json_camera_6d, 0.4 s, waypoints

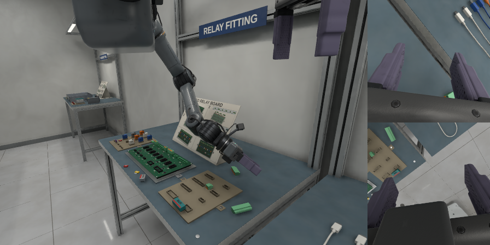R 193 -119 319, 4 96 28, 13 27 -95, 94. L 254 163 685, 75 61 -25, -28 -5 -96, 63. Base. Camera 443, -4 -96 -28
{"right": {"position": [0.193, -0.119, 0.319], "rotation": [0.991, -0.072, 0.111, 0.127, 0.269, -0.955], "gripper": 0.094}, "left": {"position": [0.254, 0.163, 0.685], "rotation": [0.595, -0.792, -0.137, -0.281, -0.045, -0.959], "gripper": 0.063}, "base": [0.000, 0.000, 0.000]}

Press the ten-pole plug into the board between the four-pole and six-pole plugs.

{"right": {"position": [0.193, -0.119, 0.319], "rotation": [0.991, -0.072, 0.111, 0.127, 0.269, -0.955], "gripper": 0.094}, "left": {"position": [0.200, 0.138, 0.814], "rotation": [0.462, -0.865, -0.194, 0.075, 0.256, -0.964], "gripper": 0.063}, "base": [0.000, 0.000, 0.000]}
